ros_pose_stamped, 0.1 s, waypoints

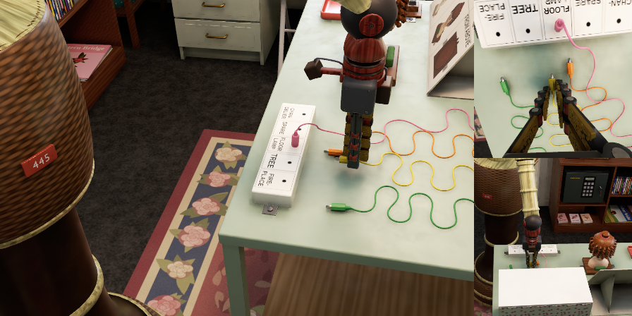R 517 408 40, -3 1 -100, -35 93 2, 12. Camera 905 -325 723, -52 57 -64, 77 63 -7
pose: {position: {x: 0.5168, y: 0.4081, z: 0.0403}, orientation: {x: 0.180, y: -0.983, z: -0.007, w: 0.013}}
gripper: {position: 0.0121}

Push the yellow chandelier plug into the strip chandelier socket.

pose: {position: {x: 0.5081, y: 0.4123, z: 0.0653}, orientation: {x: 0.213, y: -0.976, z: -0.029, w: -0.047}}
gripper: {position: 0.0003}
